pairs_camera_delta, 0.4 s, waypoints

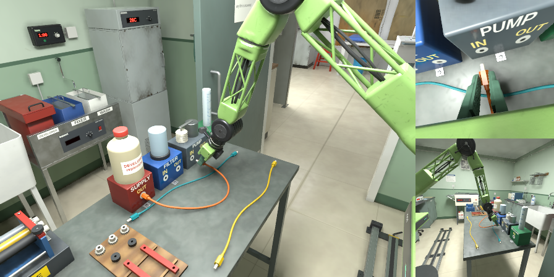R -28 103 1087, -41 60 69, 57 -42 71, 17. Base. Camera 662, -2 -87 -49

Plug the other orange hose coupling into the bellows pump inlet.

position x=-6 y=-6 z=+10 grip=-17 | base forward=+0 left=+0 turn_left=+0.0
